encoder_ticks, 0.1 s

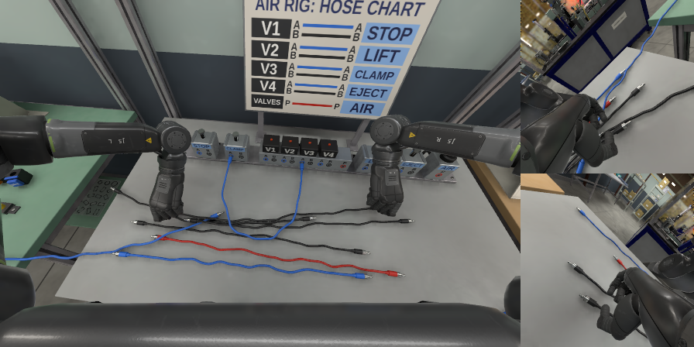R joints 91 56 -115 97 -72 97 33, 332 -342 901, 0 0 -100, -100 -9 0, 9, tips 18 30 107, 18 64 108, 7 43 74, -10 40 66, -21 39 59. L joints 91 44 -115 104 -71 94 40, 316 252 899, 0 0 -100, 96 -28 0, 10, tips 17 -29 107, 18 -65 108, 6 -43 74, -10 -40 66, -21 -39 59. Torso joints 345. Base. Head 0 54. Camera 70 -1 1426, 58 0 -82, 0 -100 0
3088,2685,744,3148,1233,3151,2424,9,18,30,107,18,64,108,7,43,74,-10,40,66,-21,39,59,3084,2552,739,3232,1240,3117,2501,10,17,-29,107,18,-65,108,6,-43,74,-10,-40,66,-21,-39,59,345,0,0,2048,2047,2663

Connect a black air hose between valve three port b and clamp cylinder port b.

3067,2674,742,3133,1224,3133,2418,9,18,29,106,18,64,108,7,44,73,-10,40,66,-21,39,59,3061,2547,730,3214,1218,3103,2482,10,17,-29,107,17,-64,108,6,-44,75,-10,-40,66,-21,-40,59,345,0,0,2048,2046,2663
